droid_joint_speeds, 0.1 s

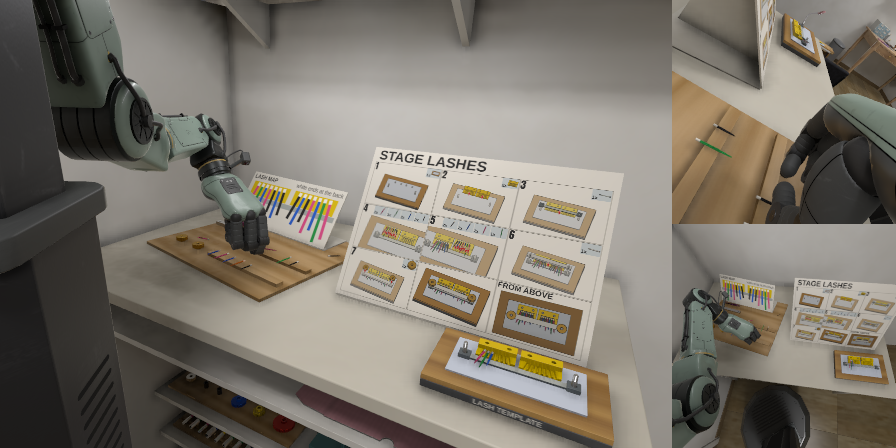R joints 7 12 74 -30 -113 130, 453 -153 49, -1 -4 -100, -78 -62 3, 0, tips 22 43 129, 24 70 131, 8 52 89, -13 48 79. Torso joints 826. Base. Camera -353 -259 384, 94 -8 -32, -8 -100 3

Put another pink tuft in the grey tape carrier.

[-0.30, 0.37, -0.54, 0.21, 0.00, 0.43, 1.00, 0.000, 0.000, 0.000, 0.000, 0.000, 0.000, 0.000, 0.000, 0.000, 0.000, 0.000, 0.000, 0.000, 0.000, 0.000, 0.00]
